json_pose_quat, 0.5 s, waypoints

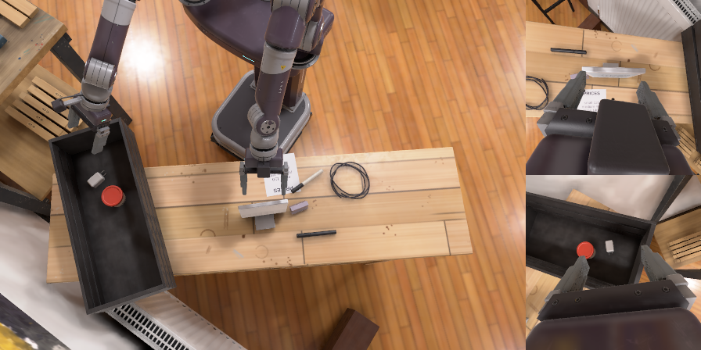R 622 -145 1121, 61 -13 -78, -19 -98 1, 94. L 466 340 1096, 47 31 -83, 55 -83 0, 94. Camera 665 485 2194, -20 -15 -97, -56 83 -1
{"right": {"position": [0.622, -0.145, 1.121], "rotation": [0.037, 0.940, -0.090, 0.327], "gripper": 0.094}, "left": {"position": [0.466, 0.340, 1.096], "rotation": [0.087, -0.915, -0.276, -0.283], "gripper": 0.094}}

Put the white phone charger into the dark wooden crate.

{"right": {"position": [0.610, -0.147, 1.129], "rotation": [0.033, 0.942, -0.089, 0.321]}, "left": {"position": [0.466, 0.341, 1.096], "rotation": [0.087, -0.914, -0.275, -0.284]}}
